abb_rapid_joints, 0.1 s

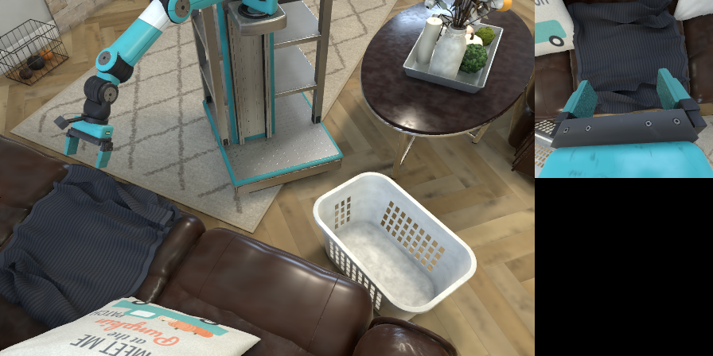R joints 60 74 47 -7 20 166, 636 -731 792, 42 -49 -77, -68 -73 9, 94. Torso joints 604. Camera 1569 -498 1627, -63 19 -76, 32 95 -2
MoveAbsJ [59.6,74.2,46.7,-6.8,19.5,166.3], vmax, fine, tool0;
g_MoveTo 94.0;
Set_torso [603.9];

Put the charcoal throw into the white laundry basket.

MoveAbsJ [59.5,73.3,47.6,-6.8,19.6,166.3], vmax, fine, tool0;
Set_torso [578.2];
